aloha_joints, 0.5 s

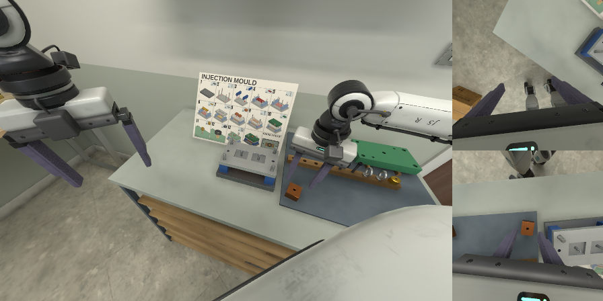R joints 87 89 -83 134 -88 92 -79, 301 -351 97, 0 0 -100, 83 56 0, 56. L joints 108 31 -87 98 107 -100 69, 435 115 224, 0 0 -100, 0 -100 0, 128. Torso joints 377. Base. Camera 145 -32 489, 65 -28 -70, -39 -92 0
[1.878, 0.541, -1.514, 1.714, 1.866, -1.741, 1.208, 1.00, 1.512, 1.547, -1.454, 2.344, -1.535, 1.614, -1.373, 0.44, 0.377, 0.000, 0.000, 0.000]

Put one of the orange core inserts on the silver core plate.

[1.878, 0.541, -1.515, 1.714, 1.866, -1.741, 1.208, 1.00, 1.443, 1.550, -1.501, 2.346, -1.618, 1.533, -1.370, 0.44, 0.377, 0.000, 0.000, 0.000]
